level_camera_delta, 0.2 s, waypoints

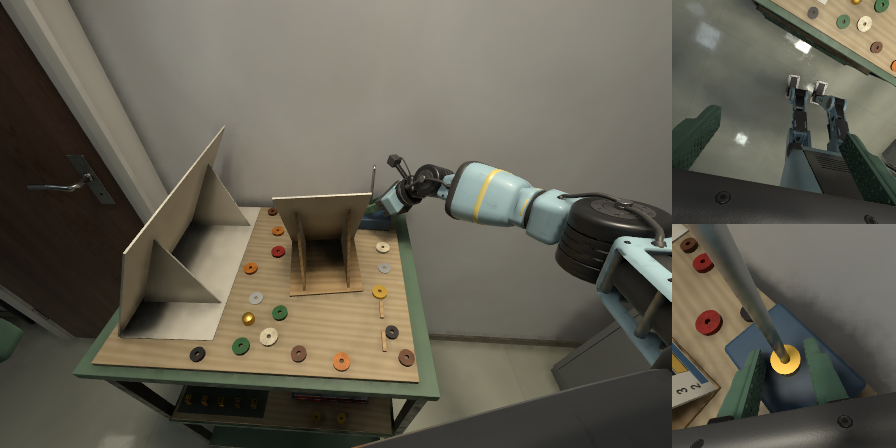R 99 490 604, -58 69 44, 59 -1 81, 37. L -276 173 66, 0 100 0, 98 0 20, 110. Base. Head -12 43. Camera 561, 0 68 73, 100 0 0

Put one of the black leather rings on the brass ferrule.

R514496483499496499500 L500500500 B500500500
